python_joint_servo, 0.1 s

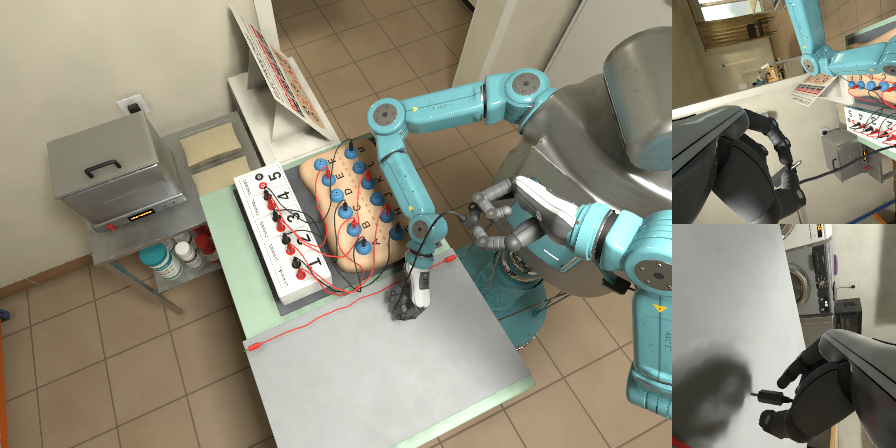R joints 79 39 -94 115 28 -48 9, 515 -68 907, 58 -14 -80, 25 97 1, 18, tips 15 24 124, 15 70 125, 6 43 74. L joints 107 13 -38 87 90 -80 -62, 481 -32 1386, 73 -42 -54, 50 86 0, 1, tips 19 -34 107, 24 -55 107, 7 -45 63. Torso joints 303. Base. Camera 757 87 1896, -22 -39 -89, -83 56 -3
right.servo_j([1.381, 0.677, -1.643, 2.006, 0.494, -0.841, 0.158])
right.gripper.move(0.018)
right.move_thumb(0.015, 0.024, 0.124)
right.move_index(0.015, 0.070, 0.125)
right.move_middle(0.006, 0.043, 0.074)
left.servo_j([1.870, 0.230, -0.662, 1.518, 1.577, -1.400, -1.076])
left.gripper.move(0.001)
left.move_thumb(0.019, -0.034, 0.107)
left.move_index(0.024, -0.055, 0.107)
left.move_middle(0.007, -0.045, 0.063)
torso.move(0.303)
base.move(0.000, 0.000, 0.000)

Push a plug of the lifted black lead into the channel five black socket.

right.servo_j([1.382, 0.674, -1.643, 2.003, 0.495, -0.841, 0.157])
right.gripper.move(0.014)
right.move_thumb(0.015, 0.027, 0.124)
right.move_index(0.015, 0.066, 0.125)
left.gripper.move(0.000)
left.move_thumb(0.022, -0.045, 0.100)
left.move_index(0.021, -0.046, 0.101)
